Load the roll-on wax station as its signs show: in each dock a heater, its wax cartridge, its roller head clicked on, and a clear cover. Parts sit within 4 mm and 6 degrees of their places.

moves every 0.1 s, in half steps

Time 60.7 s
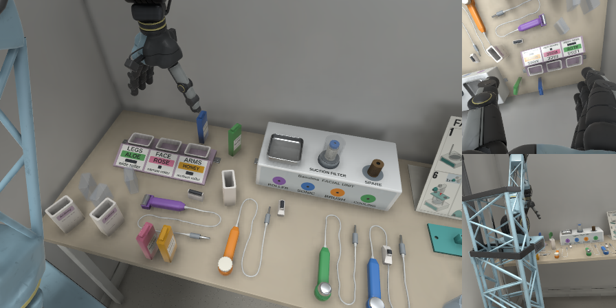C549 R455626413500600500414500552152t500408676i530590678m500590678r470590678e449503311

hold
R497502497t500503500i500497500m500497500r500497500
R495506491t500507500i500493500m500493500r500493500
R488510484t500510500i500490500m500490500r500490500
R483514478t500510500i500490500m500490500r500490500
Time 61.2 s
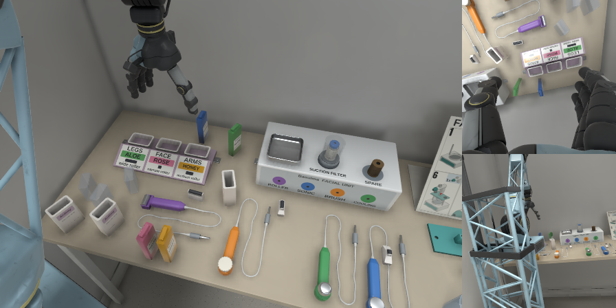C549 R453627412500600500414500552145t500414677i530583679m500583679r470583679e449503310

R476516474t500509499i500490499m500490499r500490499
R472520469t500508499i500490499m500490499r500489499
R468522465t500507500i500489500m500489500r500489500
R465526459t500506500i500489500m500489500r500490500
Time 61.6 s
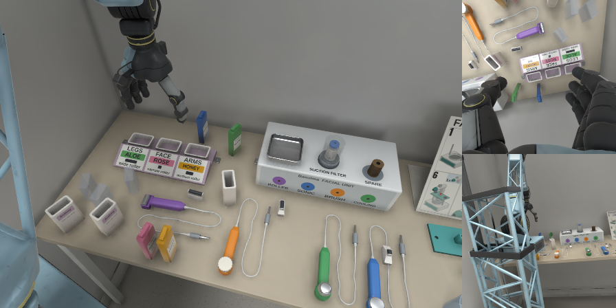C549 R448631406500600500414500552122t500424676i530570678m500570678r470570678e446501307

R462528456t500507500i500489500m500489500r500489500
R461528454500502503500t500508500i500489500m500489500r500489500
R462530456t500508499i500489500m500489500r500488500
R462530456t500509499i500488500m500488500r500489500
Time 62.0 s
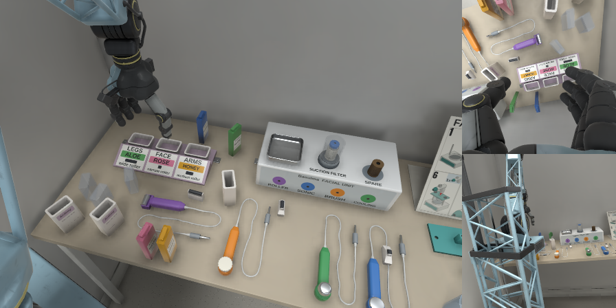C549 R440637397499600501415499552101t500432676i530557678m500557678r470557678e443500303

R462528456500500500500t500509500i500488500m500488500r500488500
R461528457t500510500i500488500m500488500r500488500
R462528456t500511500i500489500m500489500r500489500
R464528457t500511500i500495500m500495500r500495500
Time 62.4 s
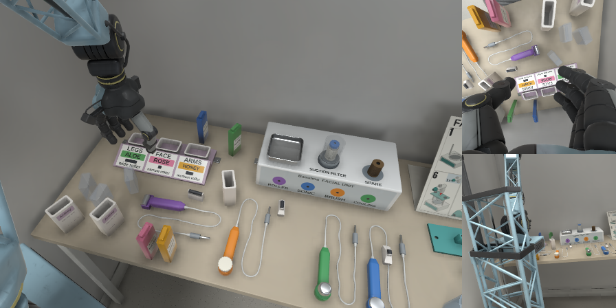C549 R432643388500600501415499552077t500443676i530543678m500543678r470543678e440498300

R462528456t500510500i500496500m500496500r500496500
R461530457501502501500t500510500
R462532456t500511500i500498500m500498500
R464532457t500511499i500493499m500493499r500493499
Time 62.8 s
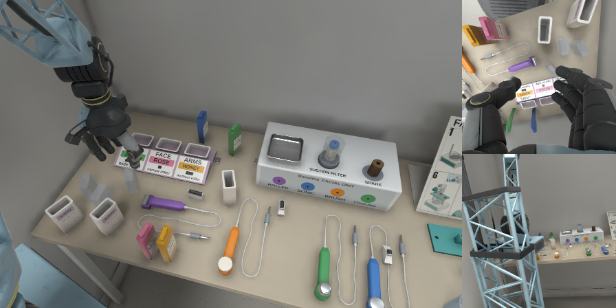C549 R424650379499600501415499553062t500454676i530539678m500539678r470539678e437497299

R464532457499500501500t500501500i500499500m500499500r500499500
R463534460t500501500
R465536459t500501500
R466536460
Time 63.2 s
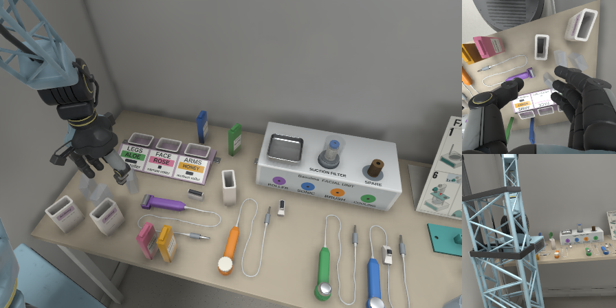C549 R417657371499600501415499553056t500458676i530538678m500538678r470538678e435498300

R468538462501500501500
R469540463
R473540468
R477538475
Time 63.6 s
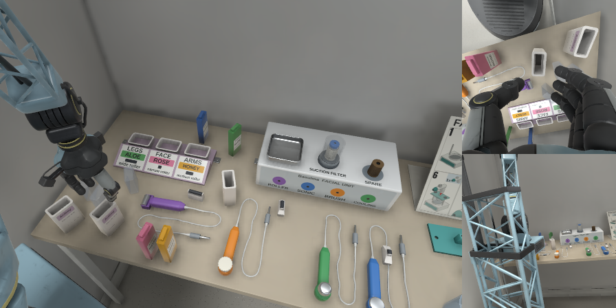C549 R410665363498600502415498553055t500459676i530538678m500538678r470538678e433499303

R482536481
R488532487
R493526490
R497522494
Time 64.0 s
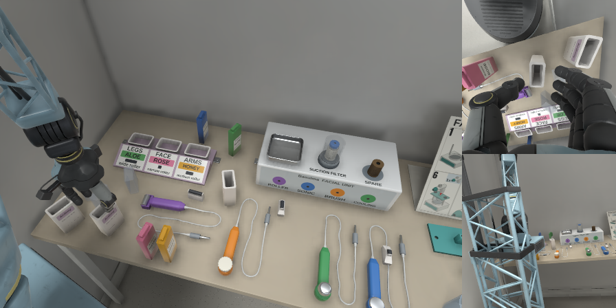C549 R407672360498600501415498553055t500459676i530538678m500538678r470538678e432501309

R499514499
hold
hold
R500500500
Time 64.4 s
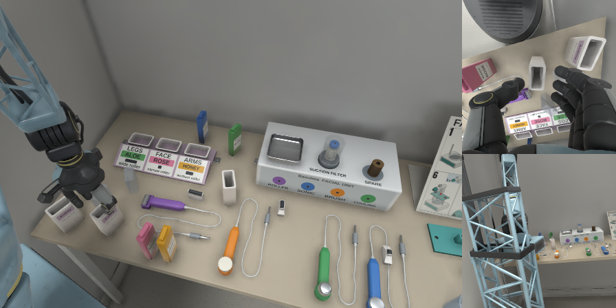C549 R407674360498600502415498553055t500459676i530538678m500538678r470538678e431502311

R501510499
R501520499t500501500i500498500m500498500r500498500
R501530499t500502500i500499500m500499500r500499500
R501536499t500507499i500496500m500496500r500496500
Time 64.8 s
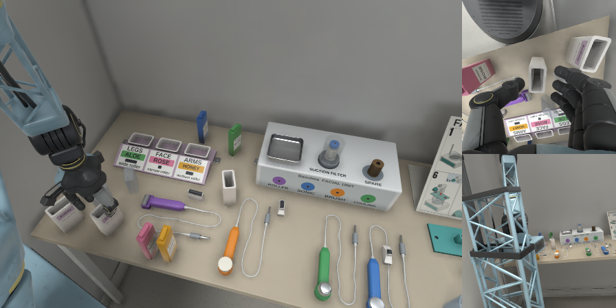C549 R407677360498600501416498553054t500460676i530537678m500537678r470537678e431503315

R501538499500498500500t500503500i500498500m500498500r500498500
R501532499
R500522500t500506499i500496499m500496499r500496499
R500512500t500502500i500497500m500497500r500497500
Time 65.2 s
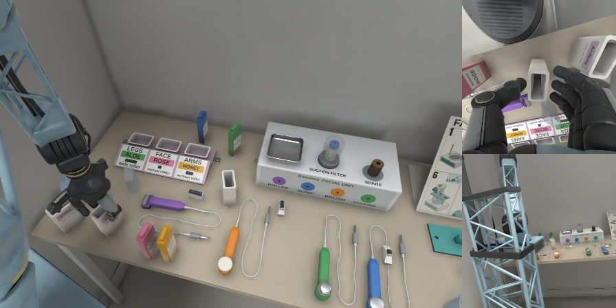C549 R408684360498600501415498553048t500464675i530535678m500535678r470535678e429507322

R500506500t500505500i500494500m500494500r500494500
Ri500492501m500492501r500492501
Rt500504500i500496500m500496500r500496500
Rt500498501i500495500m500495500r500495500
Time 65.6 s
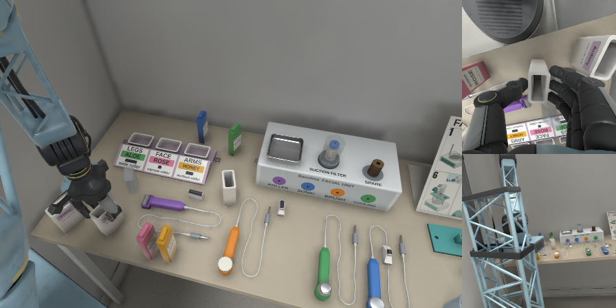C549 R407685360498600501415498553036t500468675i530528678m500528678r470528678e429507323

Rt500503499i500498499m500498499r500498499
Rt500510497i500495498m500495498r500495498
R500496500t500517495i500493498m500493498r500493498
R500476500t500517495i500493498m500493498r500493498
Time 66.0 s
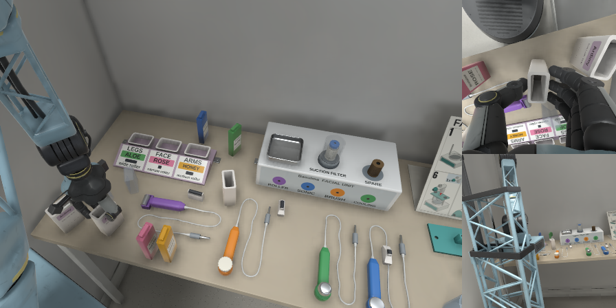C549 R407685360498600501415498553033t500469675i530526677m500526677r470526677e429507323

R500450503i500492498m500492498r500492498
R501418516i500491498m500491498r500491498
R504396534500504500500
R507400567499520501500t500516495
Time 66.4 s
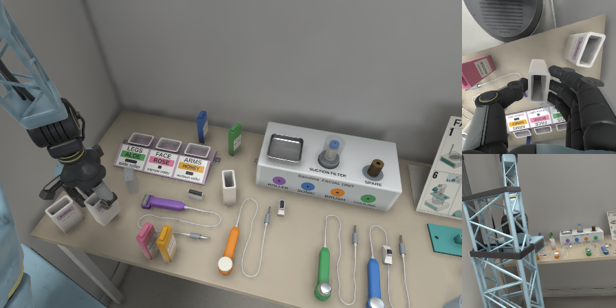C549 R408670363498600502416498553033t500470675i530526678m500526678r470526678e433501309

R507420594499540501500
R509452619499556501500
R510478629500562500500
R513496629500566500500
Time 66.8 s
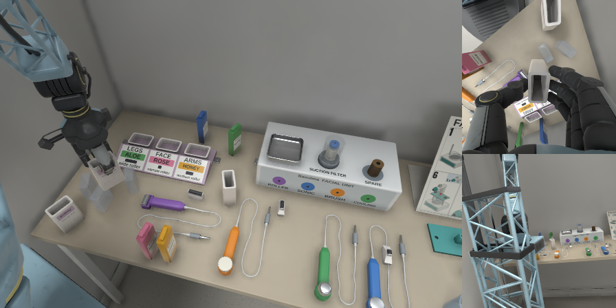C549 R410658385498600501439498579033t500470675i530526678m500526678r470526678e434502311

R512504631501566499500
R510508629501566499500
R510510629501566499500
R513516629501566499500
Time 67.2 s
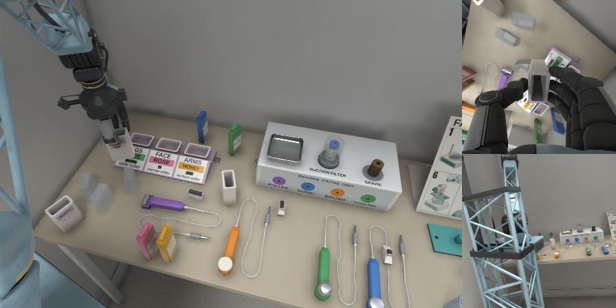C549 R412659411499600501482499598033t500470675i530526678m500526678r470526678e431511329

R513522629501564499500
R512534619503556500500
R510542605504544499500
R507548572504526499500
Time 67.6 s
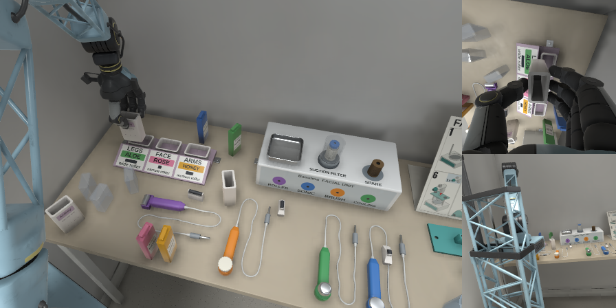C549 R415666436500600501522499598033t500470675i530526678m500526678r470526678e427524346

R503544541
R502530514
hold
hold
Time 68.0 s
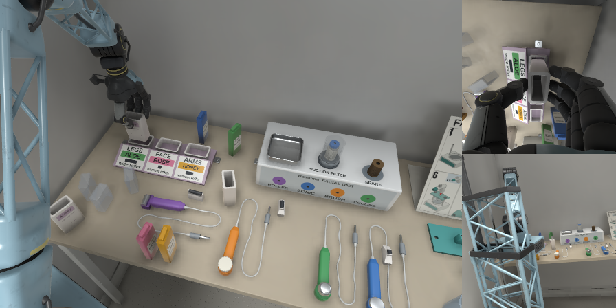C549 R415672441501600502526498597033t500470675i530526678m500526678r470526678e426529351

R500498500
hold
R500504500
R500508500
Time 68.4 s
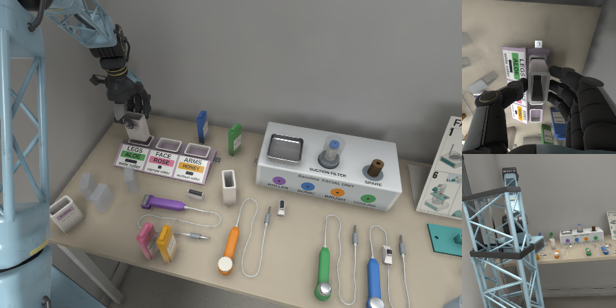C549 R415673441501600503526497597033t500470675i530526678m500526678r470526678e426529351

R500510500500498500500
R500510500
R500510500
R500514500
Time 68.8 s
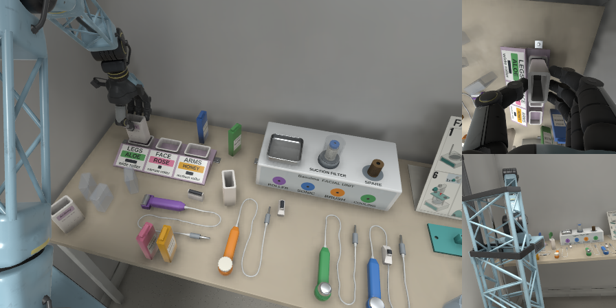C549 R415675442501600503525497597033t500470675i530526678m500526678r470526678e426530353

R500516500
R501518499
R501518499
R501518499
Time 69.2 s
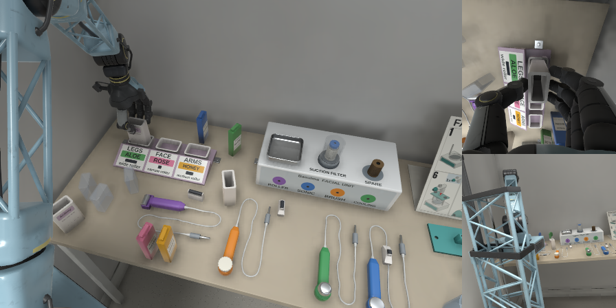C549 R415679441501600503525497597033t500470675i530526678m500526678r470526678e426532354

R500514500
R500508500
hold
R500502500
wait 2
R500500500t500508498i500496499m500496499r500496499
R500498500t500501500i500499500m500499500r500499500
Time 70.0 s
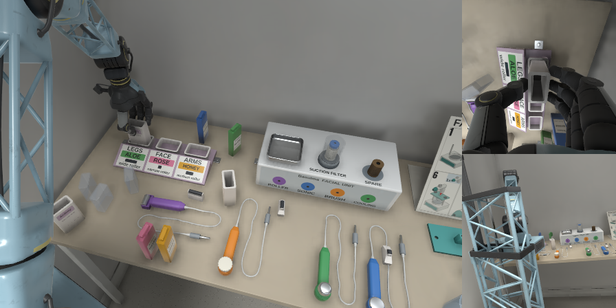C549 R415680442501600503525497597033t500469675i530526678m500526678r470526678e426533355

Rt500499500i500501500m500501500r500501500
hold
Rt500500499i500501500m500501500r500501500
Rt500499500i500502500m500502500r500502500
Rt500495500i500505500m500505500r500505500
R501498499t500498500i500502500m500502500r500503500
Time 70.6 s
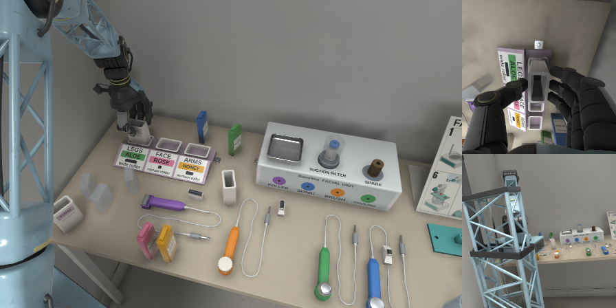C549 R415680442501600503525497597039t500467675i530529678m500529678r470529678e426533355

R500482497t500496500i500505500m500505500r500505500
R499462496t500494500i500507500m500507500r500507500
R490440480501498499500i500508500m500508500r500507500
R478432455500492500500i500505500
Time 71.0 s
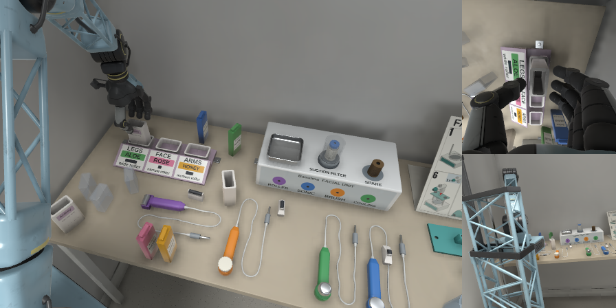C549 R415674440501600503524497597051t500461675i530536678m500536678r470536678e426529351

R463440425500478500500
R453458402500460500500r500501500
R445480387497448500500
R441494383497446500500
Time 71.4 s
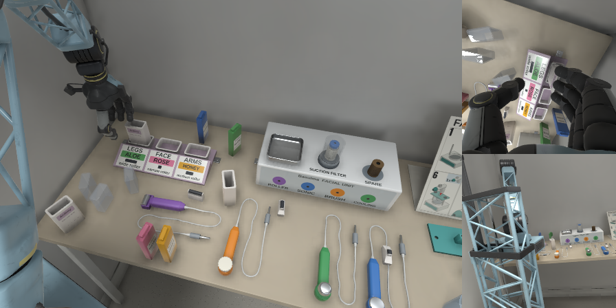C549 R405664422500600504500496600056t500459675i530538678m500539678r470538678e425517337

R444504383497446500500
R443506382499446501500
R443506382499444501500
R444508383497444500500
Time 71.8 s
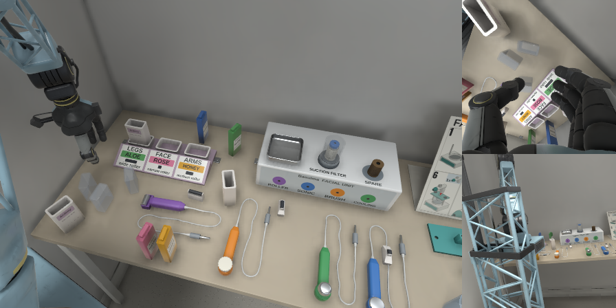C549 R393665398499600504462496592056t500459675i530538678m500539678r470538678e424509326

R443510384497446500500
R443514384497446500500
R447520389497450500500
R452524400497458500500
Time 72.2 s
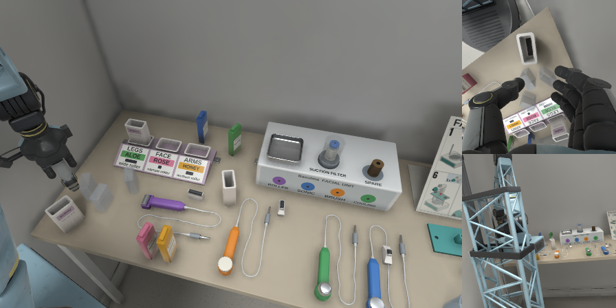C549 R382668374499600502430497571056t500459675i530538678m500539678r470538678e421505318

R462530423499474501500
R475532449499488501500
R490526474
hold
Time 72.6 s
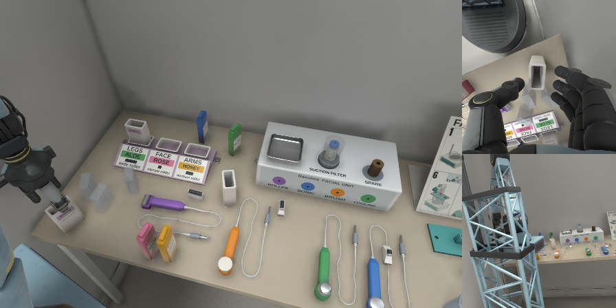C549 R376674363498600502422498562056t500459675i530538678m500539678r470538678e417505318

R499502499
hold
R500500500
R501506499
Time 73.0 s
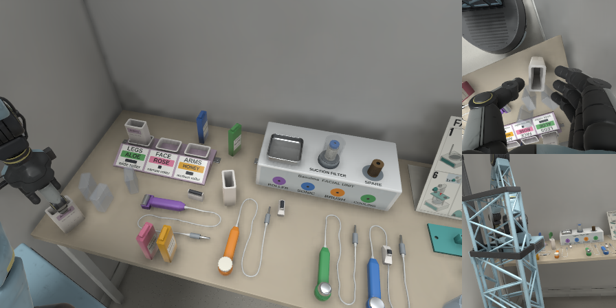C549 R376675362498600501422498562056t500459675i530538678m500539678r470538678e417506319

R501514499i500499500m500499500r500499500
R501526499500498500500
R501532499t500505499i500497499m500497499r500497499
R501534499t500501501i500498500m500498500r500498500
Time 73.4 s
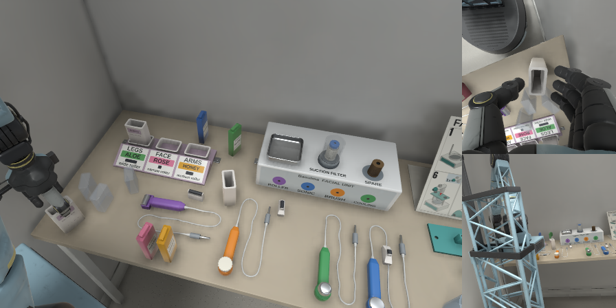C549 R376679362498600501421498562054t500460675i530537678m500538678r470537678e415508322

R500530500t500504501i500496500m500496500r500496500
R500522500t500506501i500494500m500493500r500494500
R500514500t500510500i500491500m500490500r500491500
Rt500505500i500498500m500498500r500498500
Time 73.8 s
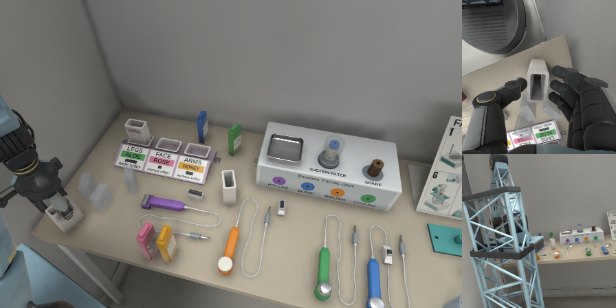C549 R376684362498600501421498562042t500466676i530531678m500531678r470531678e412511326

R500502500t500506499i500497500m500498500r500497500
Rt500509497i500496499m500497499r500496499
Rt500515495i500492498m500492498r500492498
hold
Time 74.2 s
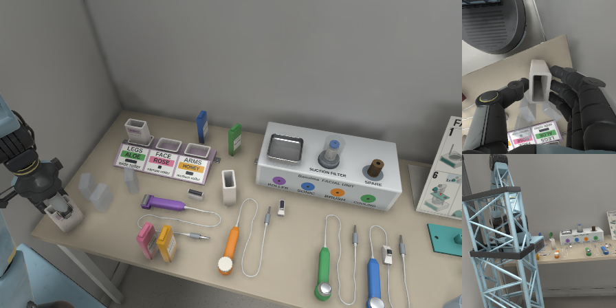C549 R376685362498600501421498562034t500471675i530528678m500529678r470528678e412511327

R501500499t500515496i500490498m500491498r500490498
hold
R500482500
R500460500t500515495
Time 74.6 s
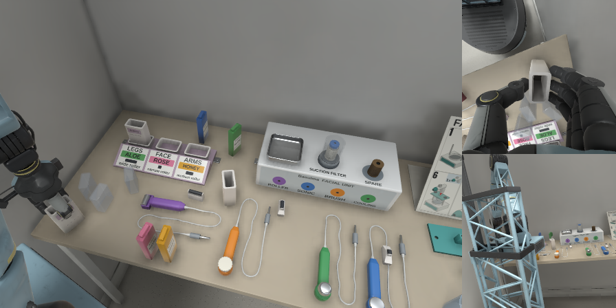C549 R376684362498600501421498562033t500471675i530527678m500527678r470527678e412510326

R507428507
R516402518
R532392538500510500500
R550400557500522500500
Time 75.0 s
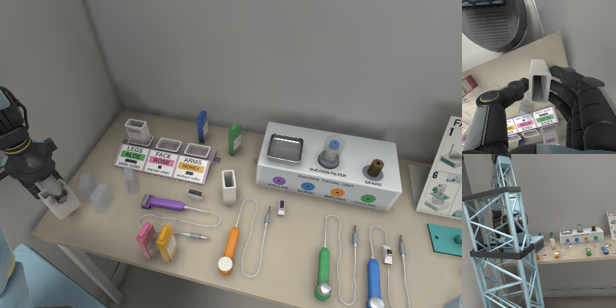C549 R379666366498600502423497563033t500471675i530527678m500527678r470527678e421502312

R566424578500534500500
R578448591499542501500
R587470597497548500500
R589482600499550499500
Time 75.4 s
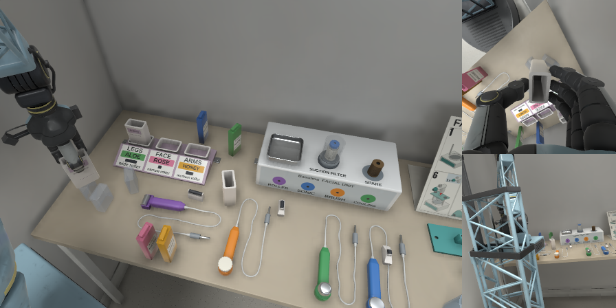C549 R395654383498600501443498582033t500471675i530527678m500527678r470527678e428501309

R589488600501550499500
R588488598501550499500
R589486600501550499500
R588486601501550499500
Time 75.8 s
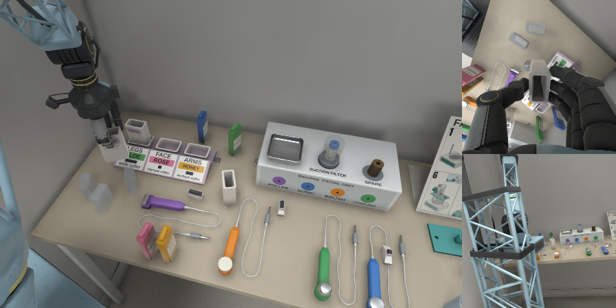C549 R413651403499600502476498597033t500471675i530527678m500527678r470527678e433505318

R586490600501550499500
R588496598501550499500
R585518596501548499500
R580542590501544499500
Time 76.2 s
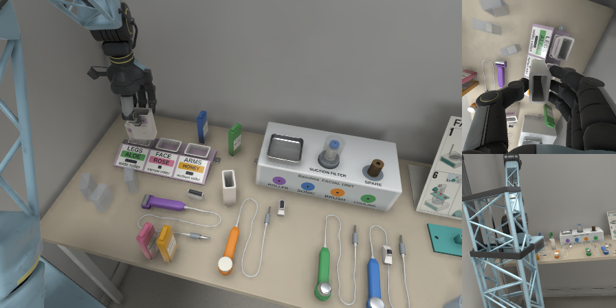C549 R431651424500600502511498599033t500471675i530527678m500527678r470527678e437512330

R564570569501530499500
R542588548
R522586524
R508568509
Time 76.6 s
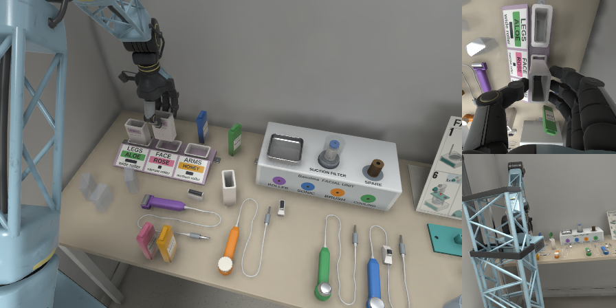C549 R441667435500600501525499597033t500471675i530527678m500527678r470527678e440524345

R501540501
hold
hold
R499498499
